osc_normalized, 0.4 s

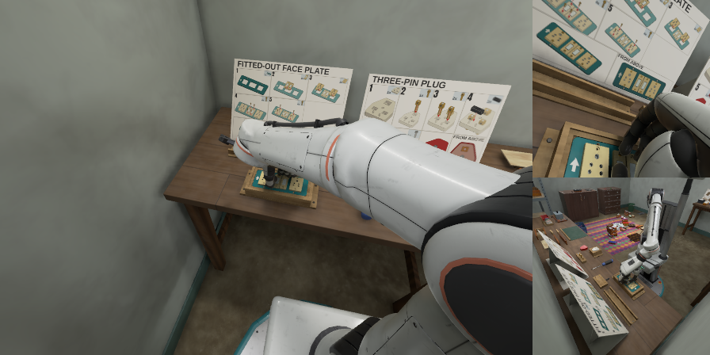R 505 230 40, 1 1 -100, 92 -40 0, 3, tips 24 49 154, 26 84 156, 9 61 105, -14 57 93, -30 55 85. Base. Camera 17 172 606, 65 13 -75, 20 -98 0

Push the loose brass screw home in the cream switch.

[0.000, -0.002, -0.023, 0.000, 0.000, 0.000, 0.95, 0.000, 0.000, 0.000, 0.000, 0.000, 0.000, 0.000, 0.000, 0.000, 0.000, 0.000, 0.000, 0.000, 0.000, 0.000, 0.000, 0.000, 0.000]
